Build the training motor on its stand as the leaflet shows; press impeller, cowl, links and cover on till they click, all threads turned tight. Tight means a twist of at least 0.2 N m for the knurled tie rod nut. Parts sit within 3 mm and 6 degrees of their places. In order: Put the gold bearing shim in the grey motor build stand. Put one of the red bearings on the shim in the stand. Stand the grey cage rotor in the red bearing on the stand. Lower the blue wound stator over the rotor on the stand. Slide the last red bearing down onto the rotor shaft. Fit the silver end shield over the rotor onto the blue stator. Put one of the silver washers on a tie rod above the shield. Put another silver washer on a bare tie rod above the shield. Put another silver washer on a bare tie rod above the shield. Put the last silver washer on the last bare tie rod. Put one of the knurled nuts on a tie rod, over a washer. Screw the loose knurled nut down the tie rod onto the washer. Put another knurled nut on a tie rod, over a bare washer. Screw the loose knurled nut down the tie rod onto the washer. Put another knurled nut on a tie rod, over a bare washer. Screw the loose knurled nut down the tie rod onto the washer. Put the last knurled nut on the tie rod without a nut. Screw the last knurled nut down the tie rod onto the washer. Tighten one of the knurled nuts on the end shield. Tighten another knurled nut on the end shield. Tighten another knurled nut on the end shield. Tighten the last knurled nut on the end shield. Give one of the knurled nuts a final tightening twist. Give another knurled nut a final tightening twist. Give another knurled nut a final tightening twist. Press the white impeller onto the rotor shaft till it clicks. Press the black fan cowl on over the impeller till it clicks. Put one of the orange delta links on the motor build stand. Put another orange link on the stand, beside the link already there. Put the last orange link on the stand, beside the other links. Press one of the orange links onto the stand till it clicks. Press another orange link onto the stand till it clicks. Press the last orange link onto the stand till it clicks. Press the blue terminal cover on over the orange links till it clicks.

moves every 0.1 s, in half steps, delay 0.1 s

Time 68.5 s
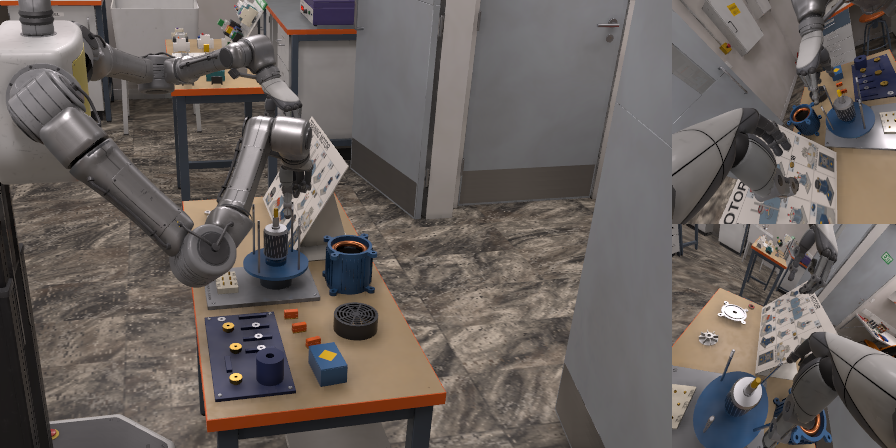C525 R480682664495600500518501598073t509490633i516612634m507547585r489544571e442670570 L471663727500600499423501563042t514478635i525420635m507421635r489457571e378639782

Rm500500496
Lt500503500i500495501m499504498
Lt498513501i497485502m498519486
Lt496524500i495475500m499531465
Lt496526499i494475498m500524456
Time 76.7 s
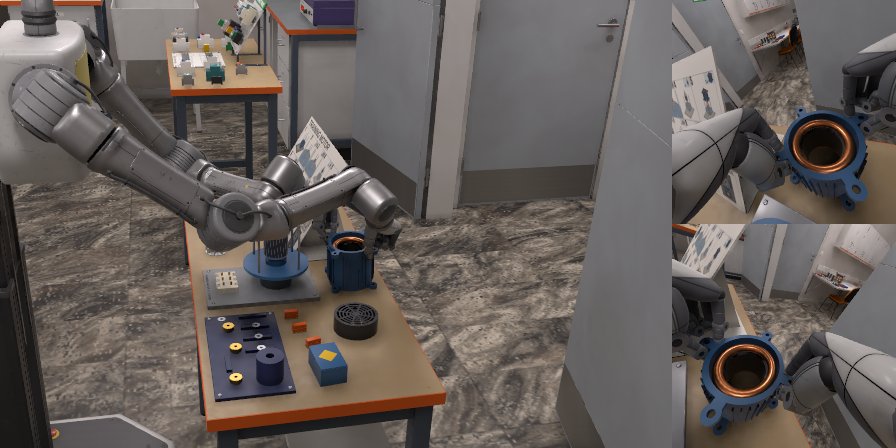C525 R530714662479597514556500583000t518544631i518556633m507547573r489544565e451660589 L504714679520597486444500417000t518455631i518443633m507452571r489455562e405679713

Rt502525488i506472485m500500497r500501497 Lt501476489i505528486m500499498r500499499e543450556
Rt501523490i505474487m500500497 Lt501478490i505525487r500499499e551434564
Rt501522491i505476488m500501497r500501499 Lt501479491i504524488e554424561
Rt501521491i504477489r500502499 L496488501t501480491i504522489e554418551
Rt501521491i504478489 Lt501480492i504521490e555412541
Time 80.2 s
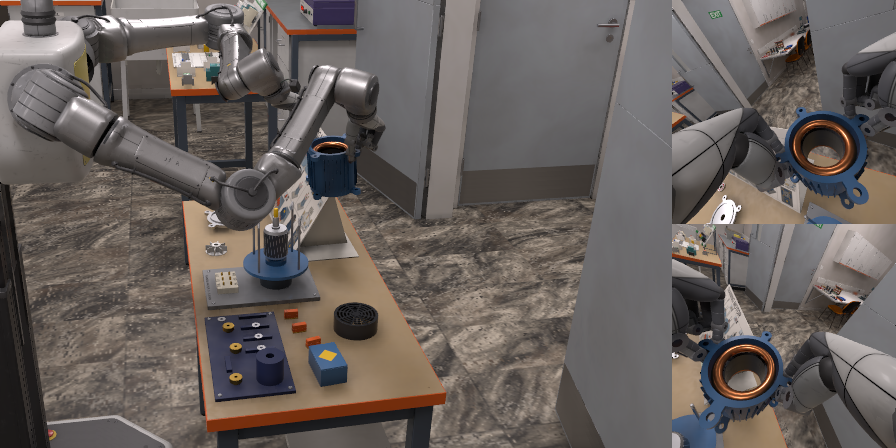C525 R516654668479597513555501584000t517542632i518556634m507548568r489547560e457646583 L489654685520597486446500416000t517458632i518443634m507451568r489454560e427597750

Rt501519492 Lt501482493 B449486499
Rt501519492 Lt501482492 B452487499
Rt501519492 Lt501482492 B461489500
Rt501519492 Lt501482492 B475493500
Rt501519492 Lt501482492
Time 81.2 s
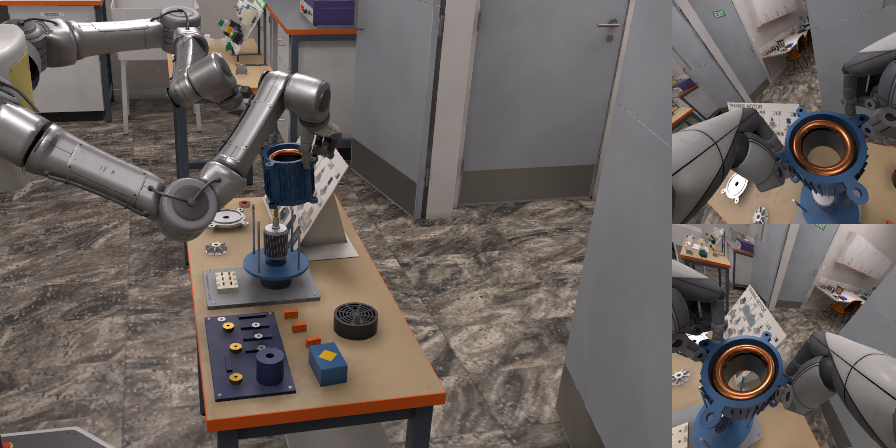C525 R491654655479597513555501584000t517542632i518556634m507548568r489547560e433646571 L465654672520597487445500416000t517458632i518443634m507451568r489454560e402597737

Rt501519492 Lt501482493
Rt501519492 Lt501482493
Rt501519492 L500494502t501482492
Rt501519492 Lt501482492
Rt501519492 Lt501482492
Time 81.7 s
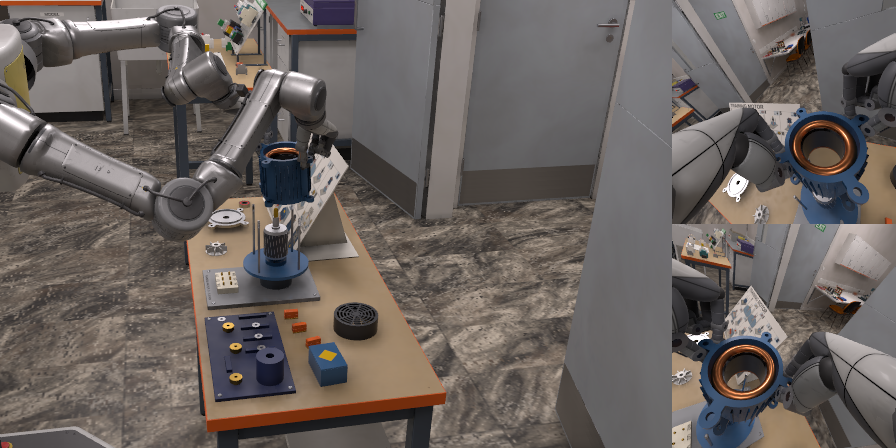C525 R490653654479597513555500584000t517542632i518556634m507548568r489547560e432646571 L464653671521597487445500416000t517458632i518443634m507451568r489454560e402597737

Rt501519492 Lt500482493
Rt501519492 Lt500482493
R495488497t501519492 L494488499t500482492
Rt501519492 Lt501482492
R494490499t501519492 L492490500t500482492
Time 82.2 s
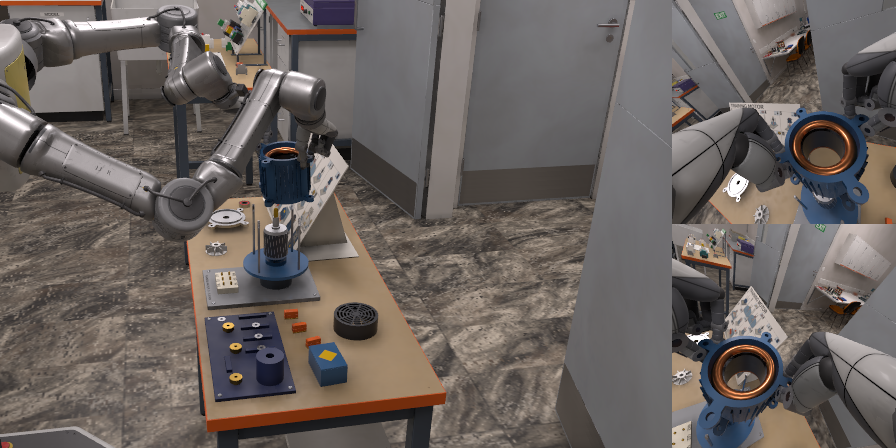C525 R489653654480597513555500584000t517542632i518556634m507548568r489547560e432646570 L463653671521597487445500416000t517458632i518443634m507451568r489454560e402597737

R480494506t501519492 L478494508500500500500t500482492
R466502513500498500500t501519492 L464502513500498500500t500482493
R471514510t501519492 L469514512t500482493
R485520505t501519492 L481520504t500482492
R494512499t501519492 L492512500t500482492
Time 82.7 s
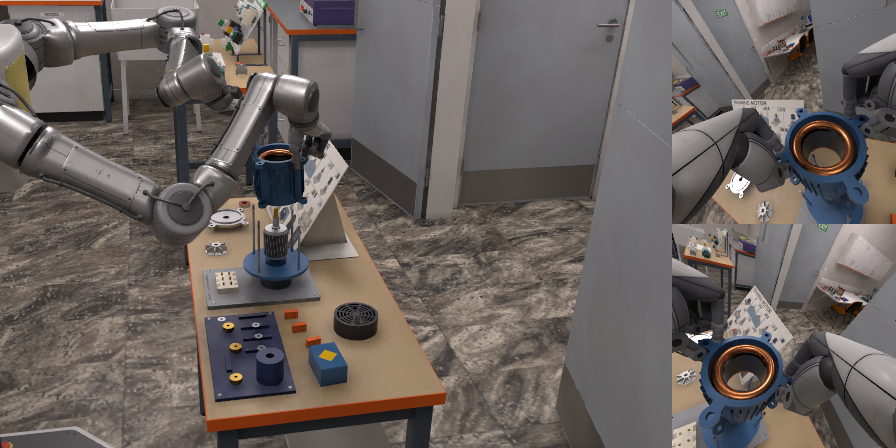C525 R485656656479597513554501584000t517542632i518556634m507548568r489547560e431649571 L459656673521597487446500416000t517458632i518444634m507451568r489454560e401599739

Rt501519492 Lt500482492
Rt501519492 Lt500482493
Rt501519492 Lt500482493
R494488499500500500500t501519492 L492488498t500482493
Rt501519492 Lt500481492
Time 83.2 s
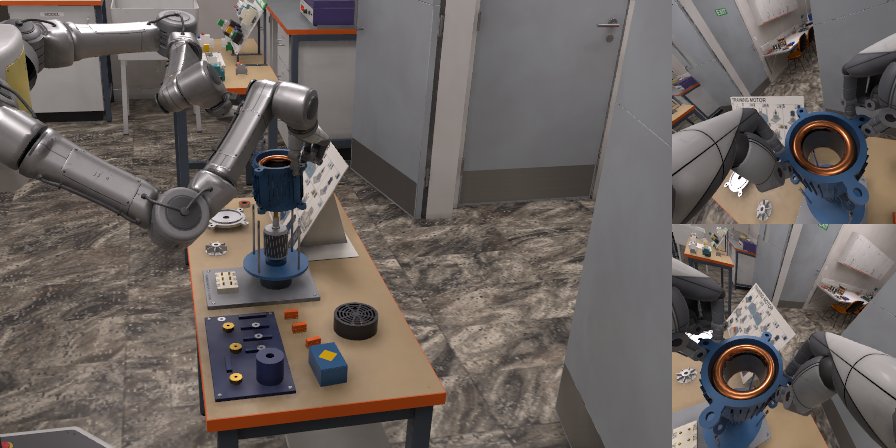C525 R485659656479597513554501584000t517542632i518556634m507548568r489547560e430650571 L459659673520597487446500416000t517458632i518444634m507451568r489454560e401601739

Rt501519492 Lt500481492
Rt501519492 Lt500482492
Rt501519492 Lt500482492
Rt501519492 Lt500482492
Rt501519492 Lt500482492
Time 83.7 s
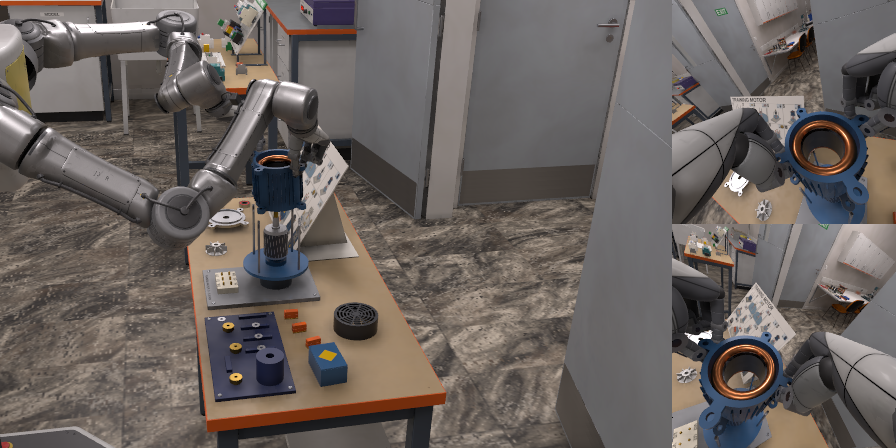C525 R485659657479597512554501584000t517542632i518556634m507548568r489547560e430650571 L459659673520597487446500416000t517458632i518443634m507451568r489454560e401601739

R495490497500500500500t501519492 L494492499498500500500t500482493
R497492497498500502500t501519492 L494494499496500501500t500482493
R497494497496500501500t501519492 L494494499496500501500t500482493
R496494499496500501500t501519492 L494494499498500502500t500481492
R497494497498500502500t501519492 L494494499498500502500t500481492
R497492497497498503500t501519492 L494494499496500501500t500482492
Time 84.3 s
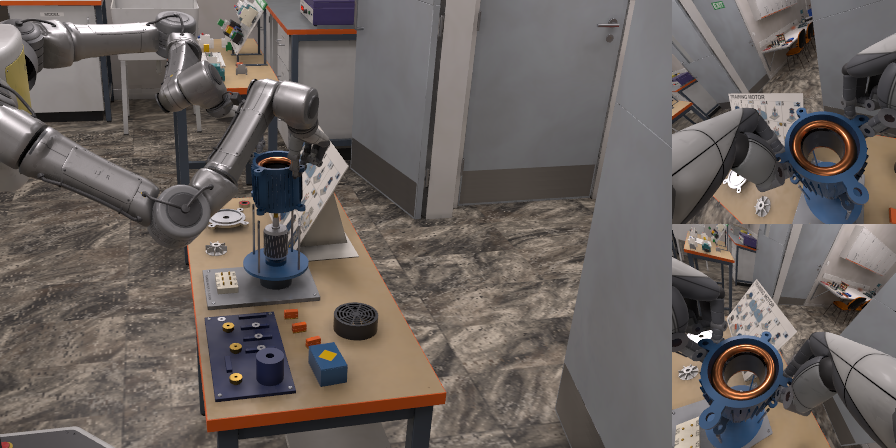C525 R485660657478597510554504584000t517542632i518556634m507548568r489547560e430649571 L459660673519597484446497416000t517458632i518443634m507451568r489454560e400602740

R495492497495498503500t501519492 L494494499496500501500t500482492
R494494499496500501500t501519492 L494496499496500501500t500482492
R496496499t501519492 L494496501496500501500t500482492
R497496497498500502500t501519492 L494496499t500482492
R495498497t501519492 L494498499t500482492
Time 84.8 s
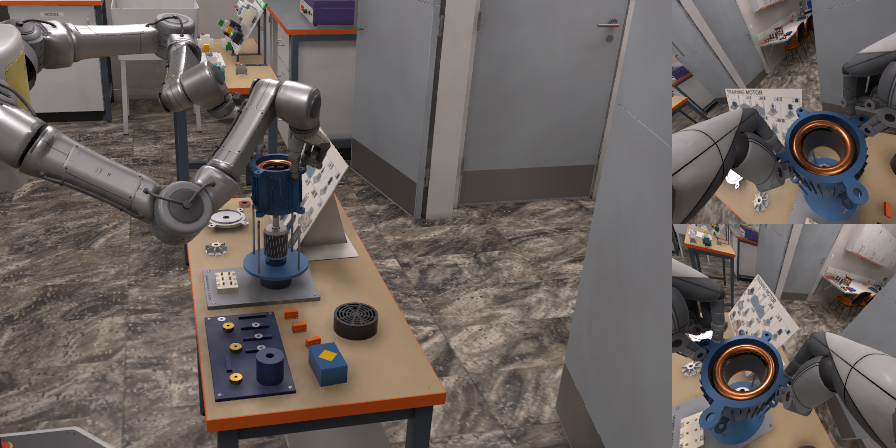C525 R485661657476597506554508584000t517542632i518556634m507548568r489547560e431648572 L459661673517597480447492416000t517458632i518443634m507451568r489454560e399603742

R495500497t501519492 L492500498500500500500t500482493
R497500497t501519492 L494500499t500482493
R497498497t501520492 L494500499t500482492e500502500
R497500497t501520492 L494500499t500482492e500502500
R497500497t501519492 L494500499t500482492e500504500
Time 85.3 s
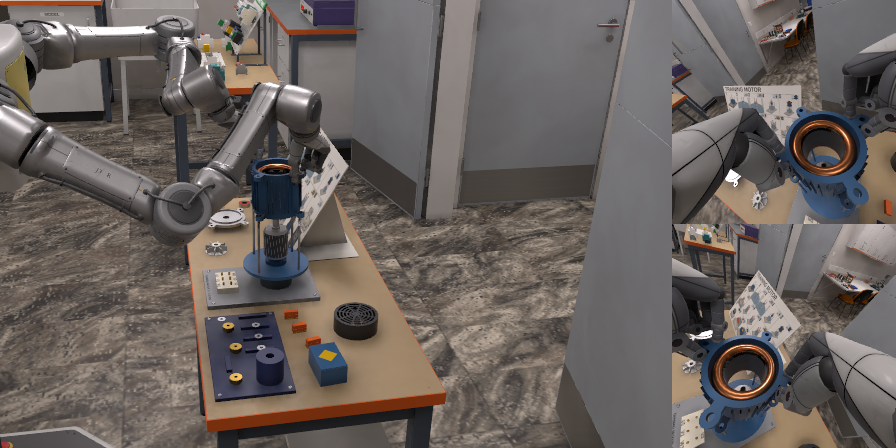C525 R485664656475597505554509584000t517542632i518556634m507548568r489547560e431649573 L458664673516597480447491416000t517458632i518443634m507451568r489454560e399605742

R497500497t501520492 L494502499t500482492e500510498
R497498497t501520492 L494500499t500482493e500508498
R497494497t501520492 Lt500482493e500500500
Rt501520491i504482491 Lt500482493
Rt501520491 Lt500482492
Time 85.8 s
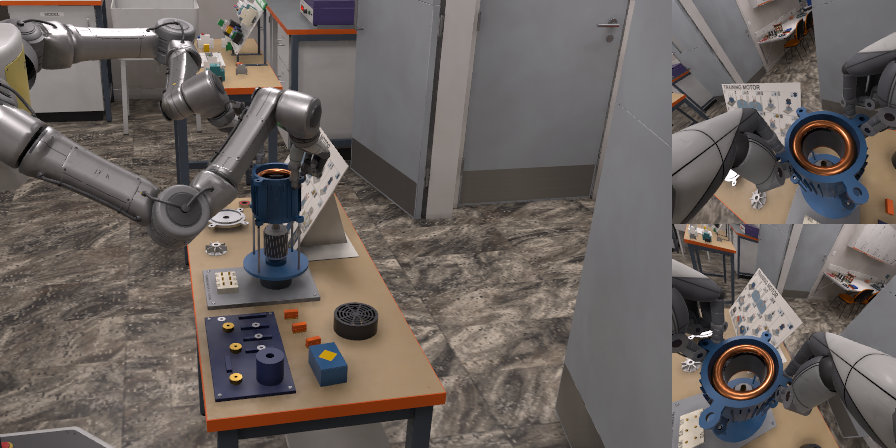C525 R485667656475597505554509584000t517542633i518556634m507548568r489547560e430650572 L458667673516597480447491416000t517458632i518443634m507451568r489454560e399606741

Rt501520492 Lt500482492
R497492497t501519492 L494494499t500482492
R497510497t501519492 L494510499t500482492
R497528497t501519492 L494528499t500482492e501522496
R497536497t500519492 L496538499t500482493e501526494
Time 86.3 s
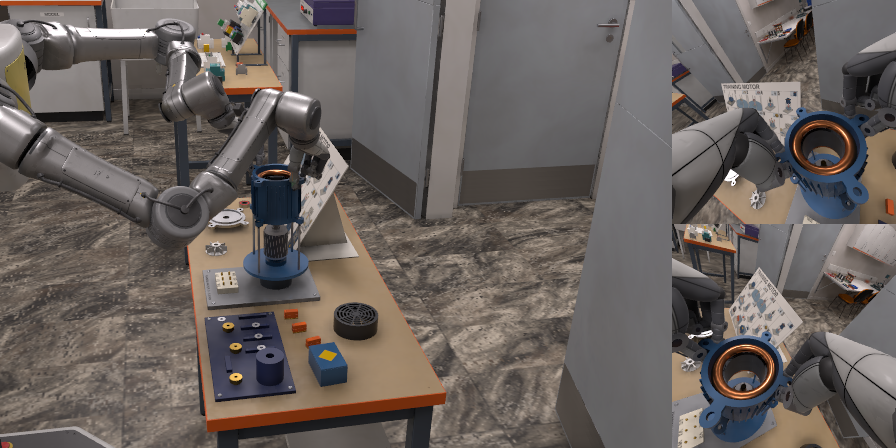C525 R485668656475597505554509584000t517542632i518556634m507548568r489547560e429651572 L458668673516597480447491416000t517457632i518443634m507451568r489454560e399607741

R498536500t500519492 L496538501t500482493e498526498
R496538499t500519492 L494538501t500482492e499528496
R496536499t500519492 L494538499t500482492e499528496
R497532497t500519492 L494534499t500482492e499526494
R497524497t500519492 L494526501t500482492e499520496
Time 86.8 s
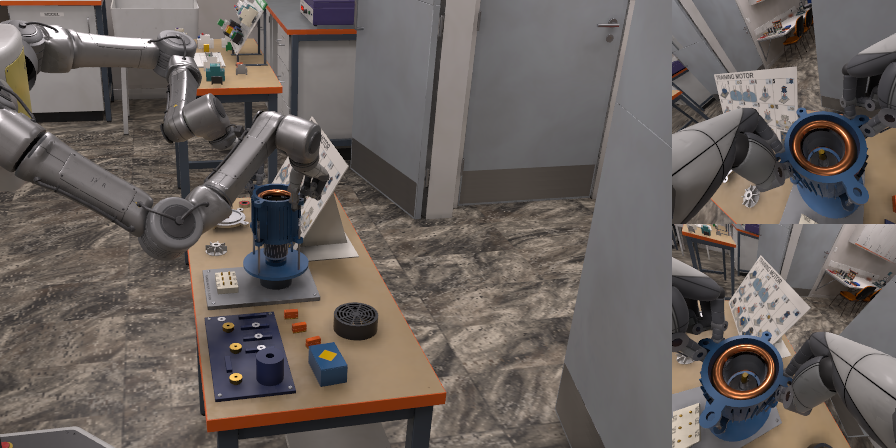C525 R485681656475597505554509584000t517542632i518556634m507548568r489547560e426657572 L458681673516597480447491416000t517458632i518443634m507451568r489454560e399615740

R497510497t500519492 L494512499t500482493e501510496
Rt500519492 Lt500482493e500502500
Rt500519492 Lt500482492
Rt500519492 Lt500482492
Rt500519492 Lt500482492
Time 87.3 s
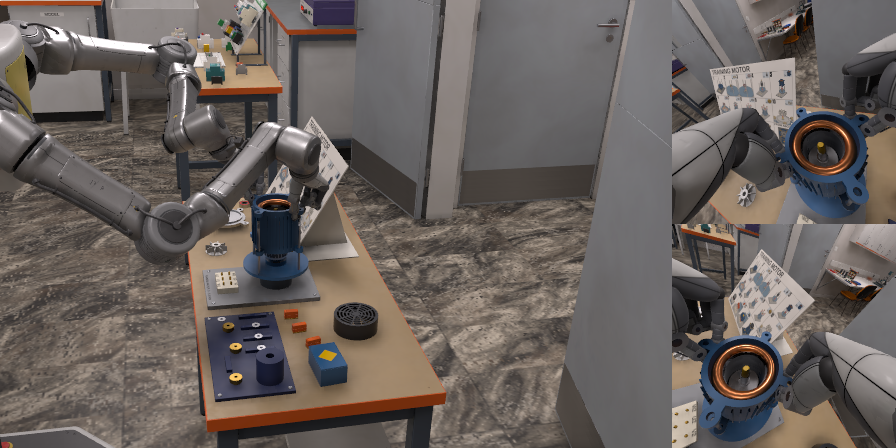C525 R485686656475597505554509584000t517542632i518556634m507548568r489547560e424659572 L458686673516597480447491416000t517458632i518443634m507451568r489454560e398618740

Rt500519492 Lt500482492
Rt500519492i503481492 Lt500482493
Rt500519492 Lt500482493
Rt500519492 Lt500482492
Rt500519492 Lt500481492
Rt500519492i500480490 L496490499t500482492
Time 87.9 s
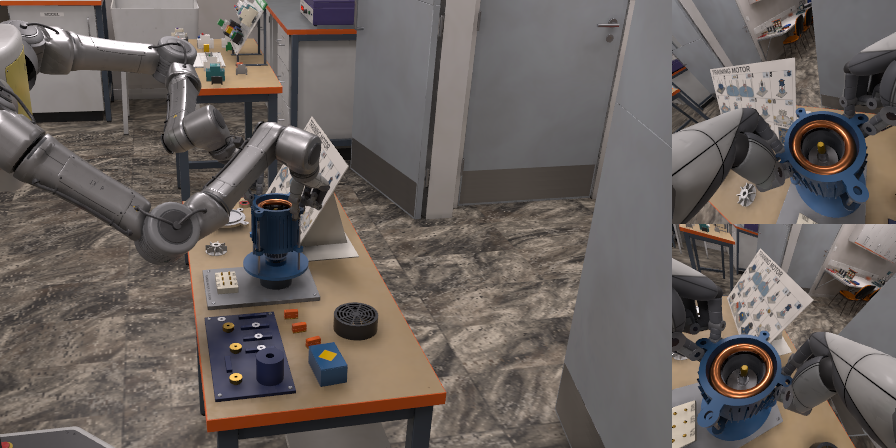C525 R485686656475597505554509583000t517543632i521558635m507548568r489547560e425659572 L458686673516597480447491416000t517458632i518443634m507451568r489454560e398618740

R494494501t500519492 L496494499500502500500t500482492
R494498501500500502500t501519492 L496498499t500482492
R494502499t501519492 L498500500t500482492
R495500497t501519492 L496500499t500482493
R494500499t501519492 L496500499t500482493
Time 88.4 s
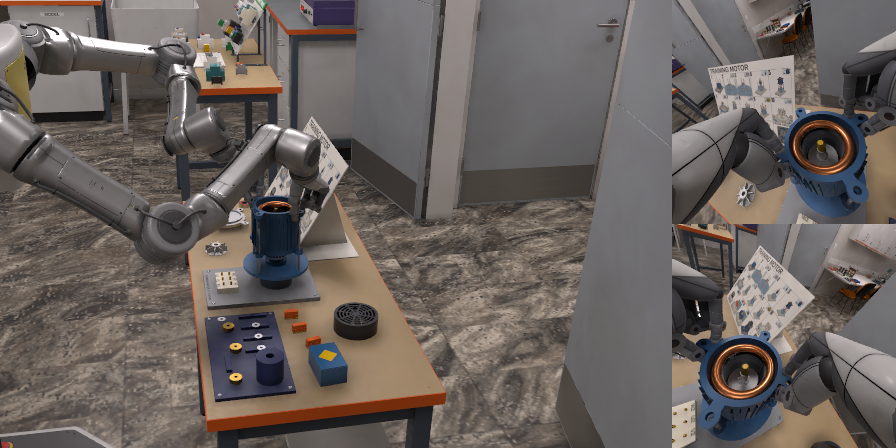C525 R485688656475597505555510583000t517543632i520557634m507548568r489547560e424659572 L458688673516597479446491416000t517458632i518443634m507451568r489454560e398619740

R494500499t501519492 L496500499t500482492
R494500499t502519492 L496502499t500481492i504518491
R496502499t502519492 L496502499t500482492e503502495
R496502499t502519492 L496502499t500482493e503502495
R494500499t502519492 L496500499t500482493e500504498
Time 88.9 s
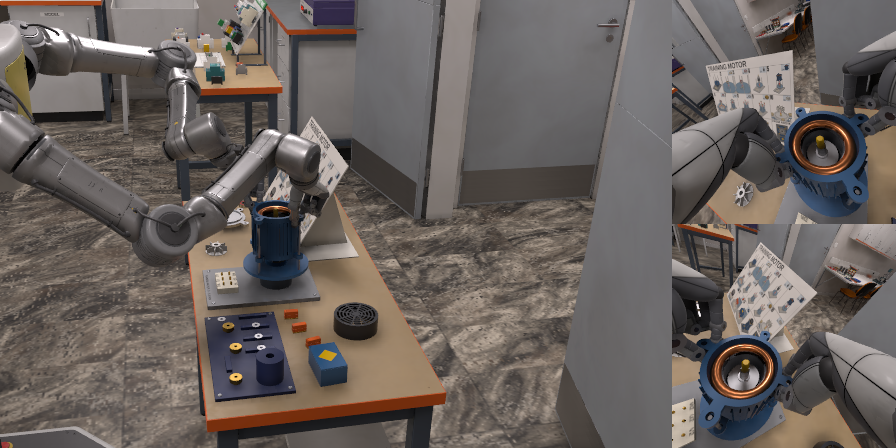C525 R485691656475597505555510583000t517543632i520557634m507548568r489547560e423660572 L458691673516597480446491416000t517457632i518443634m507451568r489454560e398621739

R494500499t502519492 L494500499t500482493e501506496
R496500499t502519492 L496500499t500482492e500504498
R496500499t502519492 L496500499t500482492e500504498
R494500499t502519492 L496500499t500482492e503502495
R494500499t503519492 L496500499t500482493e503502495
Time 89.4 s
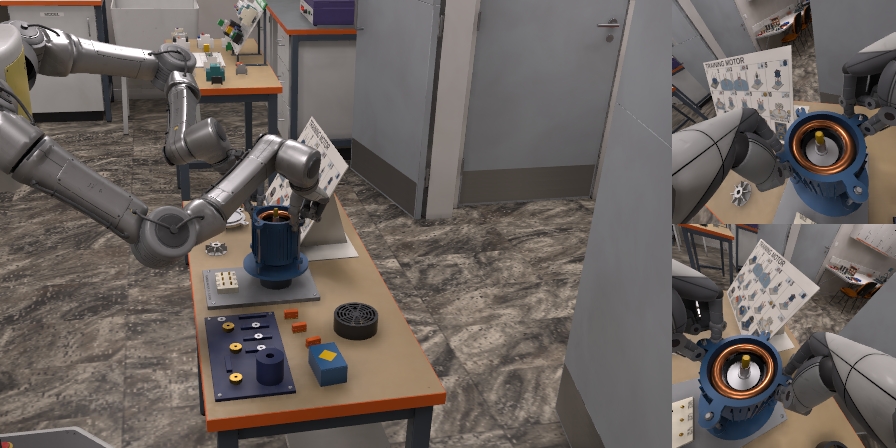C525 R485694656475597505555510583000t517543632i520557634m507548568r489547560e423661572 L458694673516597479446491416000t517457632i518443634m507451568r489454560e398623739

R494502499 L496500499t500482493e501506496
R496504499 L496502499t500482493e501508496
R496500499 L496500499t500482492e501506496
R494500499 L496500499t500482492e504504493
R494500499 L494500499t500482492e501504496
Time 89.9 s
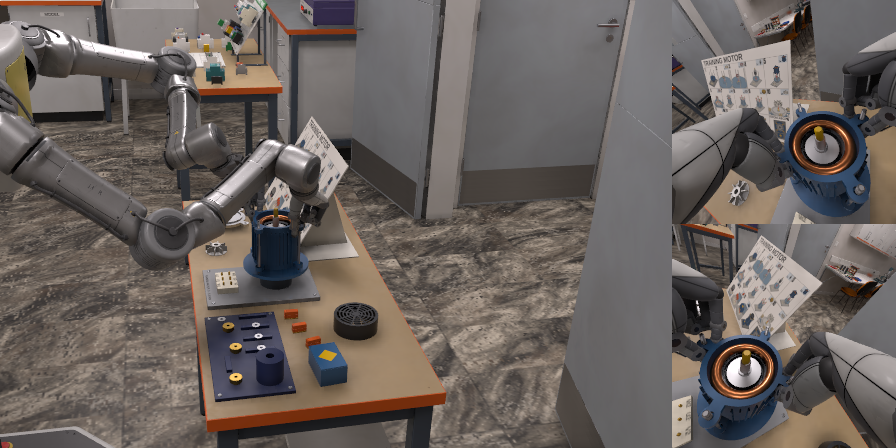C525 R485697656475597505555510583000t517543632i520557634m507548568r489547560e422662572 L458697673516597480446491416000t517457632i518443634m507451568r489454560e397625739

R494502499 L495502497t500482492e504504493
R496500499 L497502497t499482492e503502495
R496496499 Lt499482493i503518492e503502495
R497488497 L496488499t499482493i503519492
Lt500482493i503519492
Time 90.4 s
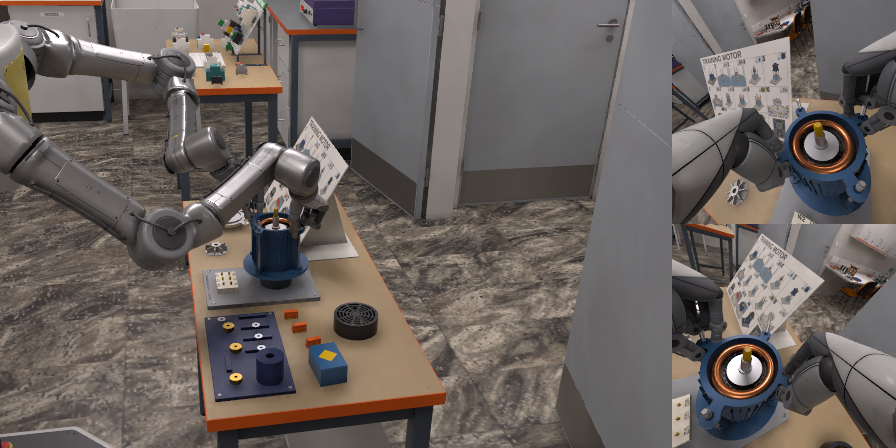C525 R485699656475597505555510583000t517543632i520557634m507548568r489547560e421663573 L458699673516597480446491416000t518457632i520443634m507451568r489454560e397626738

Lt499482492
Lt500481492
Lt500481492
R494488499 Lt500481492
R494496499t502511496i500489496 L496498499t500489496i502511496
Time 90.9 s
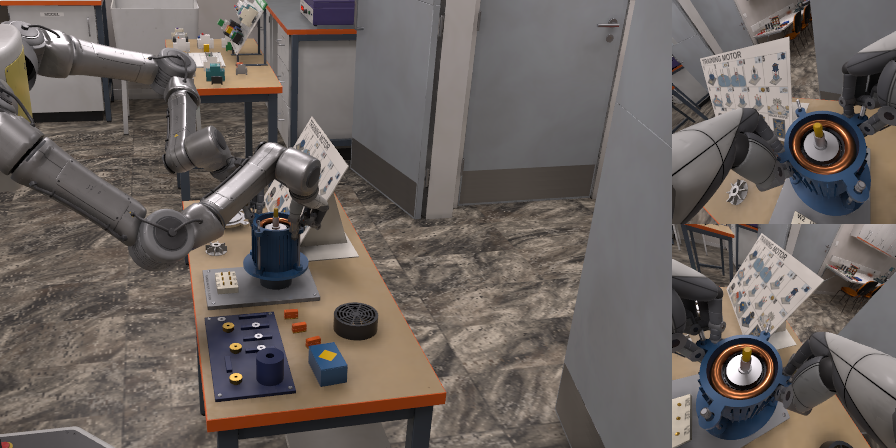C525 R485699656475597505555510583000t517543632i520557634m507548568r489547560e422663572 L458699673516597479446491416000t517458632i518444634m507451568r489454560e397626738

Rt500501500i500499500 Lt500499500i500501500
Rt500499500i500501500 Lt500501500i500499500
hold
Rt500500499i501500499 Lt500501499i500500499
Rt500499500 Lt500501500i500499500
Rt499496500i500503500 Lt499504500i499496500
R494498499t498489501i499511500m500499505r500498505 Lt498511501i498488501m500502504r500502505
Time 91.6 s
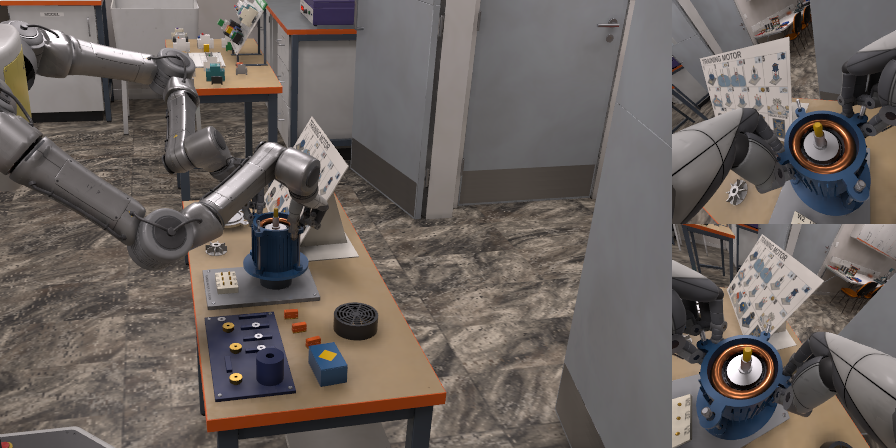C525 R485699656475597505554510583000t517541632i520560634m507548568r489547560e422662573 L458699673516597479446491416000t517460632i518442634m507451568r489454560e397626738

Rt498485501i498517500m500499506 Lt497517501i498481500m500501504r500503507
Ri497519500m500500506r500499506 Lt498513501i499480500m500501507r500502508
Rt499494501i496515500m500500507r500499506 Lt499505500i500491500m500500504r500501506
Ri498503501m500500506r500499505 Lt500500501i500500501m500500506r500500504
Ri500496501r500499504 Lm500500505
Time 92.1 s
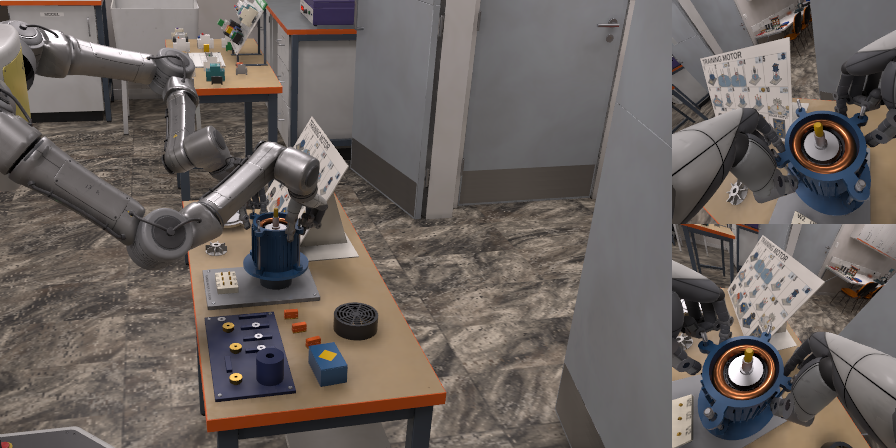C525 R484698656475597505554510583023t514525634i516581634m507548575r489545567e422662573 L458699673516597479446491416024t514476634i516420635m507453575r489457569e397626738

Rm500500502 Lm500500502
Lm500500502
Ri500498500 Li500501500
Ri500499500
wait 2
R498498498 L498496498
hold
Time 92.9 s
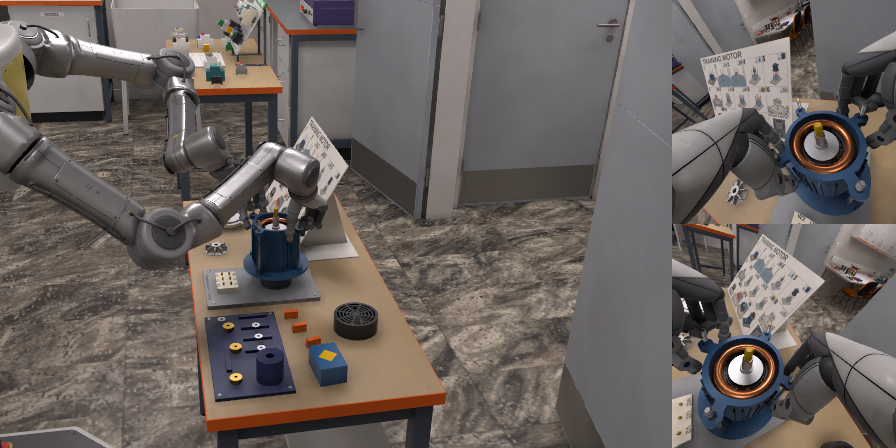C525 R484699656475597505554510583021t514525634i516577635m507547580r489544571e422663573 L458699673516597479446491416021t514475635i516423636m507453580r489457571e397626738

hold
hold
L493474503
L488450508
L484440515
L486440526502502502500e490454528
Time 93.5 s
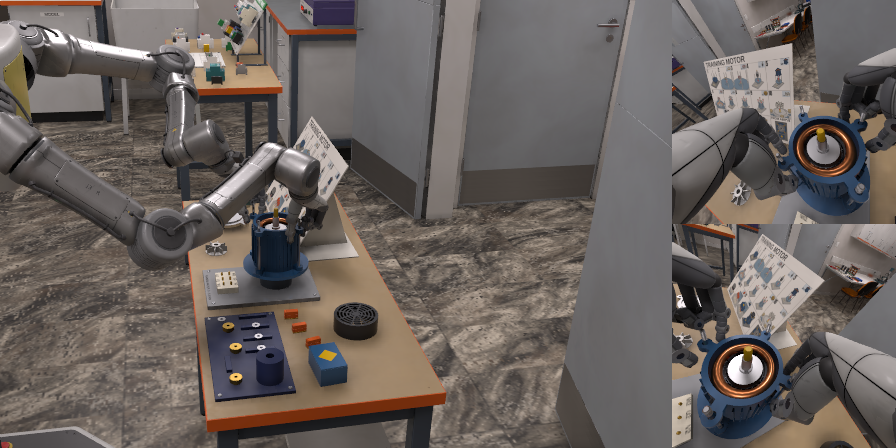C525 R485699656475597505554510583021t514525634i516577635m507547580r489544571e422663573 L457694674516597479446491416021t514475635i516423636m507453580r489457571e397623740

L490456545502504502500e480456537
L495474560503504503500e471470541
L498488559503504503500e469480538
L500494547503504503500e478484526
L498498526
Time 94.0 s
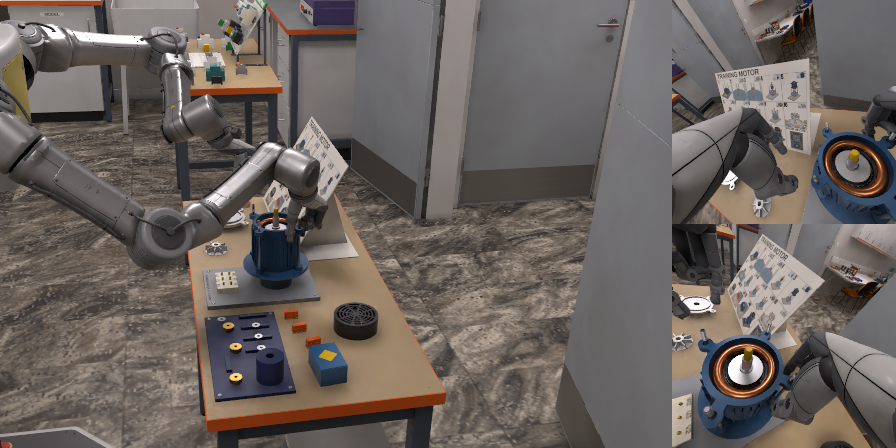C525 R485699656475597505554510583021t514525634i516577635m507547580r489544571e421662573 L455684686514597481444492418021t514475635i516423636m507453580r489457571e391614750

hold
L498498498
hold
hold
hold
